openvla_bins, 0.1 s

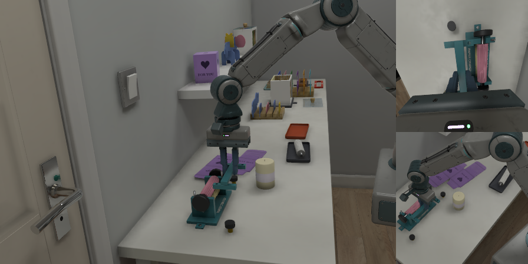R 89 104 1078, 7 95 29, -95 -2 30, 18. Base. Camera 543, -8 -95 -30

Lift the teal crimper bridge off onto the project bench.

134 142 131 128 128 128 2 128 128 128
